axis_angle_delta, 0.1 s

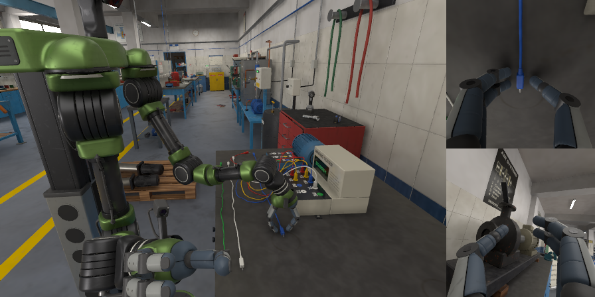R 339 -611 1340, 43 -69 58, -90 -35 26, 40, tips 0 -29 145, 12 28 147, -12 28 146. L 599 -106 960, -3 -7 -100, 99 -15 -2, 30, tips 0 24 145, 12 -23 146, -12 -23 146. Base. Camera 364 -784 1531, 4 94 -35, 100 -5 -3

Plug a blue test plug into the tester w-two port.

right position: 0.0 0.0 0.0; gripper: 4.1; thumb: 0.0 0.0 0.0; index: 0.0 0.1 0.0; middle: 0.0 0.0 0.0
left position: 0.0 0.0 -0.5; rotation: 0.02 0.01 -1.00 0.7; gripper: 2.2; thumb: 0.0 -0.4 0.0; index: 0.0 0.4 0.0; middle: 0.0 0.5 0.0
base: 0.0 0.0 0.0
